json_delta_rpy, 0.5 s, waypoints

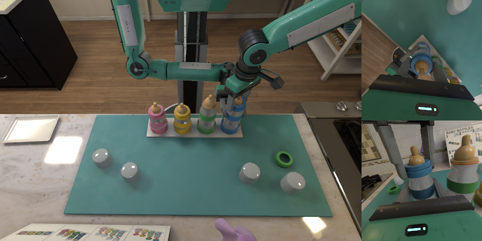R 455 144 107, 100 0 -4, 0 -100 0, 58. L 450 145 159, 1 0 -100, 60 -80 0, 58. Base. Camera 905 -28 668, -60 -3 -80, -2 100 -2

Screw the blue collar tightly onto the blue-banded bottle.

{"right": {"position": {"x": -0.2, "y": 0.5, "z": 0.2}, "rotation": {"roll": 0.0, "pitch": 0.0, "yaw": 0.1}, "grip": 0.46}, "left": {"position": {"x": 0.1, "y": 0.1, "z": -4.3}, "rotation": {"roll": -0.1, "pitch": 0.4, "yaw": -60.2}, "grip": 0.45}, "base": {"forward": 0.0, "left": -0.2, "turn_left": 0.0}}
